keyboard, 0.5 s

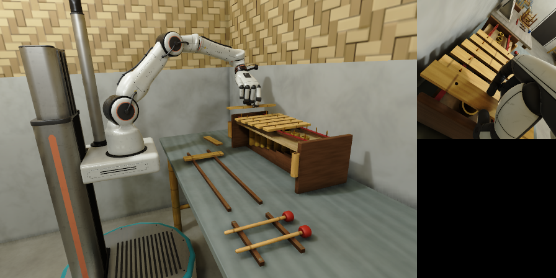R 216 214 1248, -1 100 0, 31 0 -95, 18, tips 24 40 155, 24 94 156, 9 64 89, -14 60 80, -31 59 72. Base. Camera 434, -1 29 96, 100 4 0

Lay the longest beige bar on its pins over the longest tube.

> d9 f10 s5 x15 thumb 0 1 -1 index -1 0 1 ring 0 2 -1
